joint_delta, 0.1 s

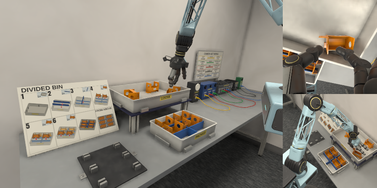R joints -13 34 -43 118 44 30 29, 635 -231 243, 18 -11 -98, 3 -99 11, 31, tips 0 -29 175, 30 125 157, 0 25 178, -30 124 157. Torso joints 603. Camera 232 717 454, 54 -79 -28, -82 -58 4

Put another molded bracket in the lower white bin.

R522513527505522478480493t500504500i500499500m500496500r500500500
